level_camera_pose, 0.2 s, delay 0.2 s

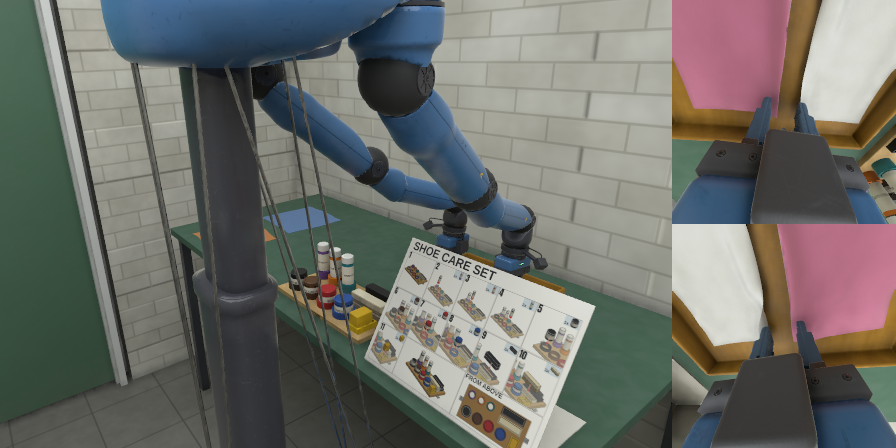R 443 649 1187, -7 100 -5, 80 9 60, 35. L 322 647 1350, -7 100 -6, -79 -9 -60, 35. Base. Camera 680, -1 33 94, 100 3 0
R611662547493600495580509560035 L580662588493600494421491440035 B500500500

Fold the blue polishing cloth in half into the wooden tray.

R611655547 L580655588
